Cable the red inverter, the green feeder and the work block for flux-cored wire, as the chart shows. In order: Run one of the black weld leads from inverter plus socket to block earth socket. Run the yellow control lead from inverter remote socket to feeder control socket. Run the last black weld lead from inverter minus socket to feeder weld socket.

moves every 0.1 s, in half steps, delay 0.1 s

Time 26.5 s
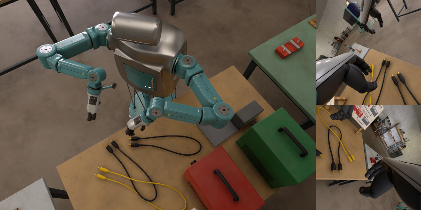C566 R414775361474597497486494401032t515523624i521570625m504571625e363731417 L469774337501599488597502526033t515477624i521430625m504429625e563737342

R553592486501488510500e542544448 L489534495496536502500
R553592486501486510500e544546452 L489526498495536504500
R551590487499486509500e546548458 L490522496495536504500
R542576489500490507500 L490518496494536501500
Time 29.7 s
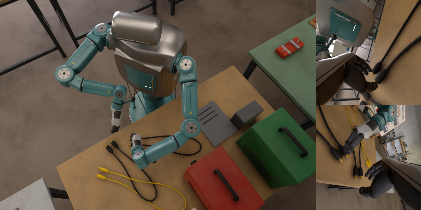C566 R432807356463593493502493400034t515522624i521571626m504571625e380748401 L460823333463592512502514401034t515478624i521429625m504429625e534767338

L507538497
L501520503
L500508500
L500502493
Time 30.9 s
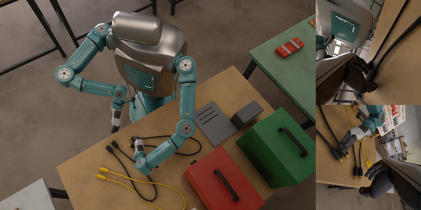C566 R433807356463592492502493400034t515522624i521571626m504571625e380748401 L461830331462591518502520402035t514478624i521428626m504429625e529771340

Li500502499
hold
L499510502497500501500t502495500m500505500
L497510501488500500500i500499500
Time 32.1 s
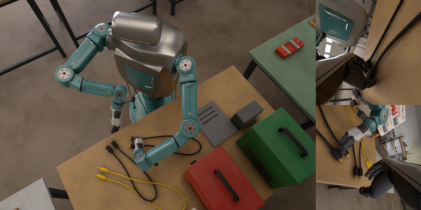C566 R432807356463593493502493400034t515522624i521571626m504571625e380748401 L461831331462592506501507400025t515467625i521426625m504428626e533770339

L504468493t500496500
L507452485498498503500t500496500
R509504496 L515454469493498507500t500496500e526472493
R526510488 L528470449487496513500t500496500e535476496
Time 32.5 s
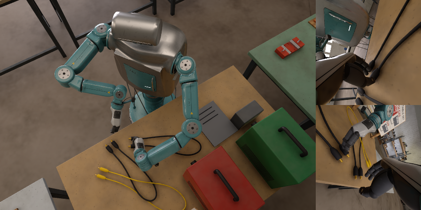C566 R432807356463593493502493400034t515522624i521571626m504571625e380748401 L462823328461592505502506400020t515462625i521426625m504429626e535768338

R549518479 L532484438480496516500t500496500e540484500
R569526470 L529492443474496515500t500499499i500501500m500502499e541488502
R581532466 L523494448471496512500t500494498i500505500m500504499
R583530465 L522492450469494511500t500498500i500502500m500503500
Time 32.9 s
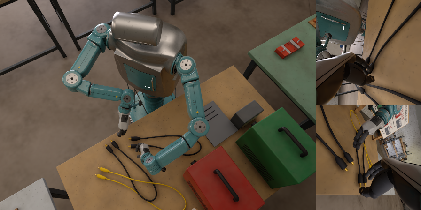C566 R444811351463592493502493400034t515522624i521571626m504571625e389751396 L468820316452587489505491401015t515459624i521426625m504430625e543764338

R576528470500498500500e572552484 L522494457473496509500i500504500m500504500
R561522475e555558495 L517494466479496508500i500504500m500504500
R537516483e535542501 L509496478487498506500m500505500
R516508493 L504500490i500505500m500504500
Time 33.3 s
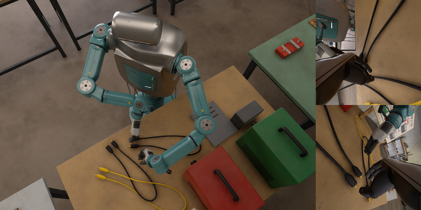C566 R458817345462592493503494400034t515522624i521571626m504571625e404761392 L472818307447580473509474404008t515457624i521432625m504435625e550762339

Li500505500m500504500
Li500505500m500505500
L500500500i500505500
Li500505500m500505500
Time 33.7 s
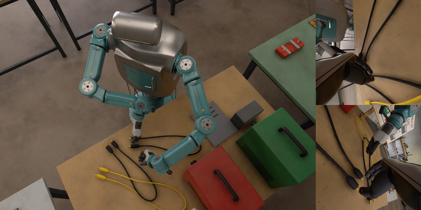C566 R459817345463592493503493400034t515522624i521571626m504571625e406763392 L472818306446580472509472404003t515457625i521437625m504441625e551762339

R500502500 Li500505500m500505500
R502512501493500500500 Li500505500m500505500
R508524503486500500500e502532508 Li500505500m500505500
R511536505481498500500e505550515 Li500505500
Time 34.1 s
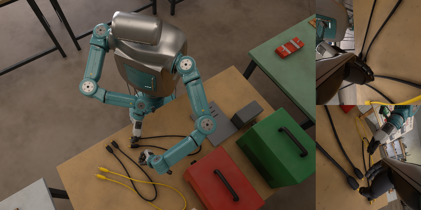C566 R460819345462592490503490401034t515522624i521571626m504571625e406763392 L472818306446580472509473404000t515457625i521443626m504447625e551762339

R510542506482498498500e504558519 Li500506500
R505540503488500500500e502554523 Lt501493497i500505498m500502499
R502536501e503548521 Lt501485494i499509495m500505497
R500528500e503536518 Lt501492498i500504498m500503499
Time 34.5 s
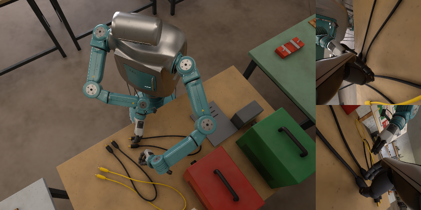C566 R461827345463591480503480402034t515522624i521571626m504571625e407774396 L472818306446580472509473404000t515457624i521447626m504449625e551762339

R500520500e500526514 Lt500497499i500502499m500501500
R500510500 Lt501497499
Lt500497499
hold
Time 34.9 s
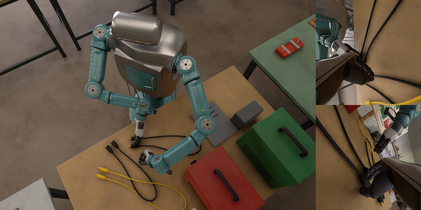C566 R462830345463591480503480402033t514522624i521571626m504571625e408780398 L472818306446580472509473404000t515456624i522446625m504450625e551762339

hold
R497506501507500500500t501504500i500494500m500495500e498510506 Lt500499499i500501500m500499500
R498508503517500499500e503518511 Lt500508500i500493500m500491500
R498506503519500500500t501504500i500494500m500495500e505518510 Lt500518501i501485501m500485501
R498506503516500501500t501503501i500499500m500495500 Lt500520501i500484500m500483500
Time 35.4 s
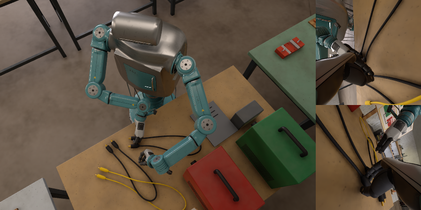C566 R461830346463592487503487401026t514526624i521567626m504567625e409782400 L472818306446580472509473404001t515460624i522443625m504445625e551762339

Rt501503501m500495500 Lt500515500m500487500
R499502502504500500500t501503501m500497500 Li499495499
Rt501503499i500496499m500498499
R499502502t501510497i500491498m500496498
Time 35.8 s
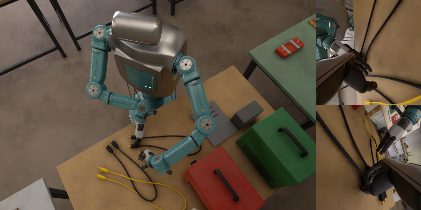C566 R461831346463593492503493400021t515529625i521566626m504564626e409783400 L472818306446580472509473404033t515477624i521429625m504429625e551762339

R499488502t502517494i499486496m500493497e501510506
R498470499t502520493i499487496m500492497
R498458499492500502500t501513496i499492497m500495498
R499456497482498505500
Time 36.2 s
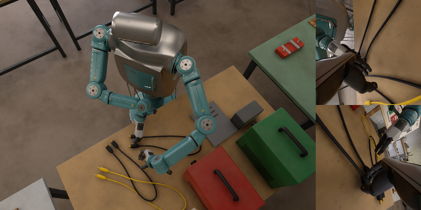C566 R461827346463592492503493400018t515530624i521564625m504563625e409784400 L472818306446580472509473404034t515478624i521429625m504429625e551762339

R498470496478498512500t501515495i500490497m501495498e503500499
R504486490479496518500t501517494i500489497m501494498e518514505
R541498483488496516500t501519493i500488496e560528510
R580500477494498510500e600530511
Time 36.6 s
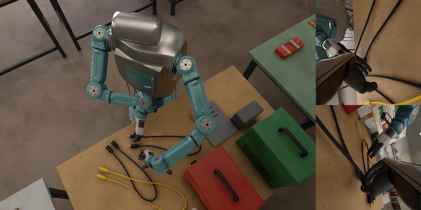C566 R462822344455587478507479402018t515530624i521563625m504563625e410784400 L472818306446580472509473404034t515478624i521429625m504429625e551762339

R588500480497500508500t502519494e603514506
R569500484m500493497 L498500499
R537498490499498502500 L484492492507500497500
R514498497 L469482490514500492500
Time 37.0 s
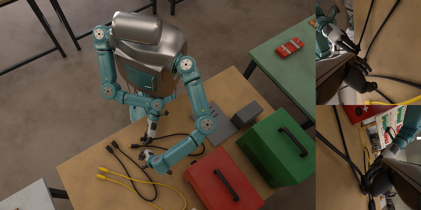C566 R477821340451584477508478403018t514530624i521563625m504563625e429787402 L472818306447580473509473404034t515478624i521429625m504429625e551762339

L458468507521500489500
L459460531525500487500
L470460559522500488500
L478470580522500488500
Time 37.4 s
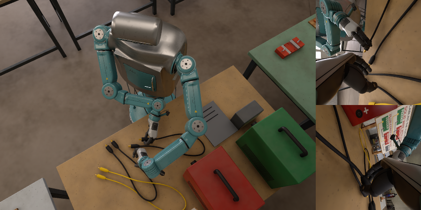C566 R478821340451584476509478403018t514530624i521563625m504563625e430786401 L464812310453587485508488401034t515478624i521429625m504429625e539760337

L484498589522500488500e504504500
L483528584523500491500e496516502
L486540567520500491500
L489536547514500492500
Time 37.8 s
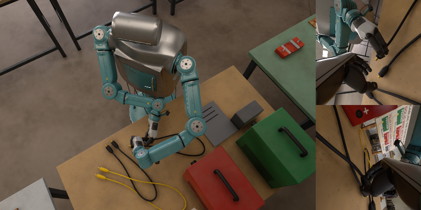C566 R478821340451584476509478403018t514530624i521563625m504563625e430787401 L460813328460592499507502400034t515478624i521429625m504429625e539761337

L495522527
L498508511503500499500
L500502500502500501500
hold
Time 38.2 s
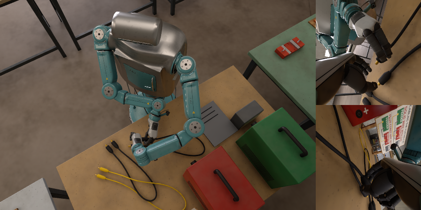C566 R478821340451584476509478403018t514530624i521563625m504563625e430786401 L459817333462593503508507401034t515478624i521429625m504429625e538764337

hold
L504514500500502500500
L507528500500504500500
L509540501500504500500
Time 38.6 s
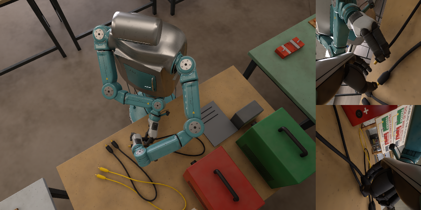C566 R478821340451584476509478403018t514530624i521563625m504563625e430786401 L460819333462593504507507400034t515478624i521429625m504429625e537764337

L507544500500504500500
L504542500
L503536499
L500528500
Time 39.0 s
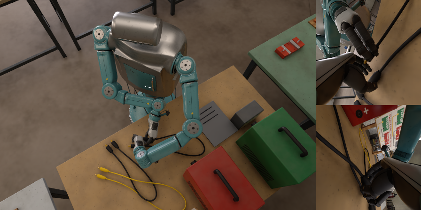C566 R478821340451584476509478403018t514530624i521563625m504563625e430786401 L461827333462592505504507400034t515478624i521429625m504429625e536769339

L500520500
R500500500
hold
Rt504520493i499490497
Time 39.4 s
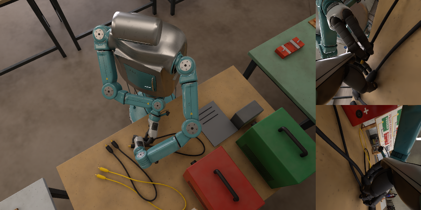C566 R478821340451584476509478403018t514530624i521562625m504563625e430786401 L461831333462592505504507400034t515478624i521428625m504429625e535771339

Lt501500500i500501501
hold
Lt501494500i500499500m500505500
L501502498t501495500
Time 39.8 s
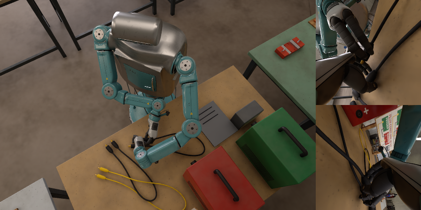C566 R478821340451584476509478403018t514530624i521563625m504564625e430786401 L461831333462592505504507400035t514478624i521428626m504429625e535771339

Lm500505500
Lt501496500m500505500
Lt500496500m500505500
Lt500496500m500506500
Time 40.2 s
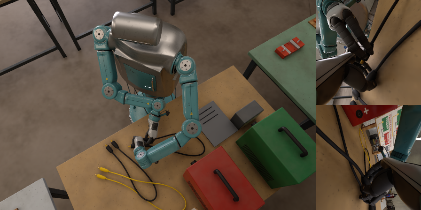C566 R478821340451584476509478403018t515530624i521563625m504564625e430786401 L461831333462592505504507400027t515473624i521426625m504436626e535771339

Lt501497499i500502499m500501499
Lt501489497i500508499m501503498
Lt502482494i500512498m501505497
Lt502480494i500512498m501508497
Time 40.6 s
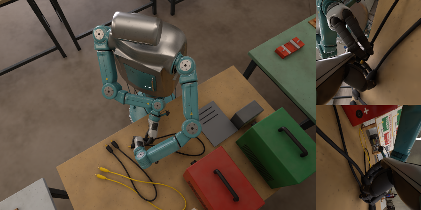C566 R478821340451584476509478403018t515530624i521563625m504564625e430786401 L461831333462593505504507400022t515470624i521430625m504436626e535771339

Lm500511495
Lm500512496
hold
Lt500484495
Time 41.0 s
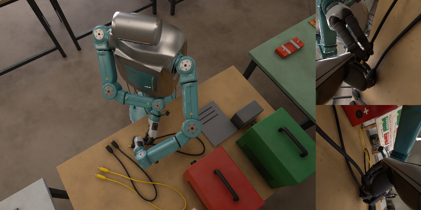C566 R478821340451584476509478403018t514531624i521563625m504564625e430786401 L461831333462593505505507400018t516468623i521433624m504436626e535771339

hold
hold
R489490503502500501500 L501494498
R472476506501494503500 L501480498
R449456510502488504500 L501460498499498502500e514476492
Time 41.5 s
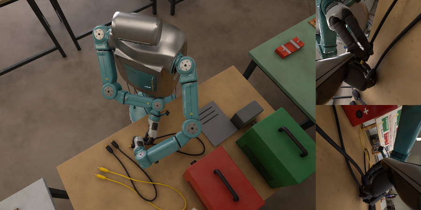C566 R477821340451584476510478403018t514531624i521563625m504564625e429786401 L461830333462593505505507400018t516468624i521433624m504436626e536770339

R425438514503486507500 L504442498499492502500e527468491
R406428514504484509500t500517495i499487496m500491497 L512430500499486502500e544466494
R399428514505484510500e388456493 L517428499496478502500t501483494i500508498m501509496
R387430511505488510500e382440496 L524426499494474506500
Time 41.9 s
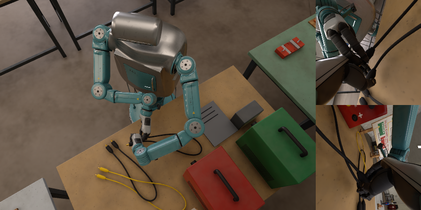C566 R468809342453583470524479405014t520537622i522567626m506566625e414783399 L459819334463593501512506401018t516467624i520433624m504436626e539765338

R503502499500502500500i498482495m497489497e504502500 L500502500500502500500
R515522495499510497500t496506497e526520504 L504522500503510502500
L507512500
Rt499503499m499496499
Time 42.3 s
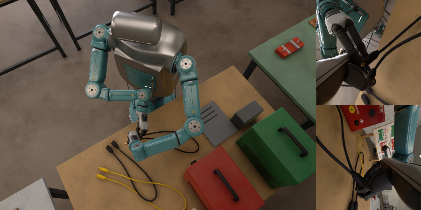C566 R466804344453581466534481408000t518545620i521557623m505559623e409780398 L458815334470595497520503402018t517467623i520433624m504435626e538761337

Ri500494498
R492502497t500505499i500494498
Rm500494499
Rt498492504i500503502m499499501
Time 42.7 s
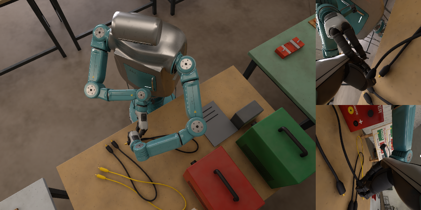C566 R466803344454582466534481408000t517545620i521555623m505560624e409779398 L457814334467594496521503402018t517467623i520433624m504435626e540761337

Rt498493504i500501502m499498501
Rt498495504i500500502m499497501
Rt499501501i500497500m499495500
Rt500504500i500495500
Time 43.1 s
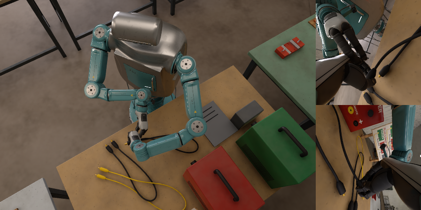C566 R466803344454582466534481408005t516539624i521557625m505561626e409779398 L457814334467594496521503402018t517467623i520433624m504435626e540761337

R494500501t500491500i500507500m500502499 L498500496
R502498508t499482499i500514500m500508498 L490502489
R508498521t499480500i500517500m500512498 L479502473
R514500535t500489500m499511498 L471504456
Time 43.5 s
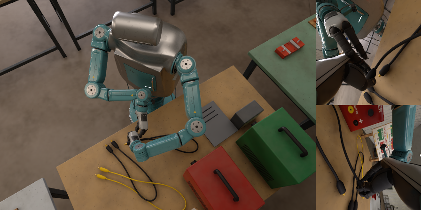C566 R466803345453582467533481407015t515533624i521560625m505565626e409779398 L457814333466594496520503402018t517467623i520433624m504435626e538762337

R506508535502502497500m499506499 L477504438498500503500t500490497i500504499m500507498
R493520526505506496500m500500501 L500504422491496506500t500488496i500506499m500508498
R480530506508510491500m500497501 L524504421485492512500t501485495i500507498m500509497
R475536480512512489500e482510510 L539504435479488518500t501483494i500509498e552496500
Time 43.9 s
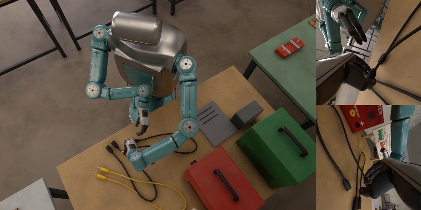C566 R466805351454583469531482407036t515522624i521571626m504574624e410782400 L453815320464593494521502402019t517467624i520433625m504435626e530762336

R471538460514514485500e479490499 L546504449474486519500
R470536453514516485500e480482494 L548504454474484519500t500482494i500510498m500510497
R472534459514514485500e484480492 L543504458478486517500
R476528466512510489500e487484494 L536504466482490514500
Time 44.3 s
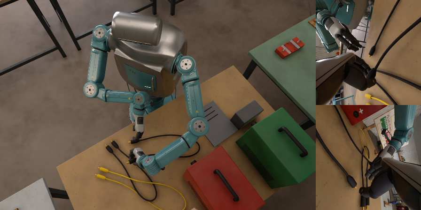C566 R461813345460590481520488403035t515522624i521571626m504572625e406782400 L462816307454585475531489406018t518467624i521433625m504436626e544762338

R485518479507508493500e492492497 L523504479487494509500
R494506491 L511500490494496506500
hold
hold
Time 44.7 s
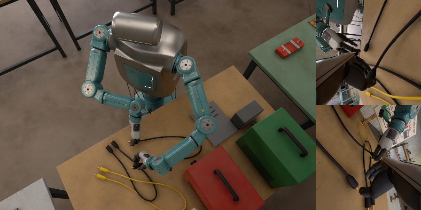C566 R458817340464593489513494401035t515522624i521571626m504571625e405779399 L467816302449578464537482409018t518468624i521434625m503436626e551763340

hold
R507514500
R513528499500502500500
R515538498
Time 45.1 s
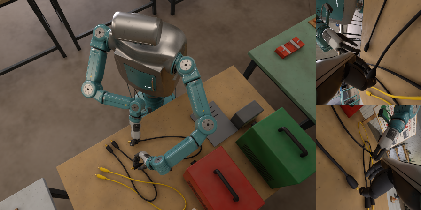C566 R458818340464593489513493401035t515522624i521571626m504571625e405780399 L467816302449578464537483409018t518468624i521434625m503436626e552763340

R513542499500502500500
R507540500
R504534500
R502526501
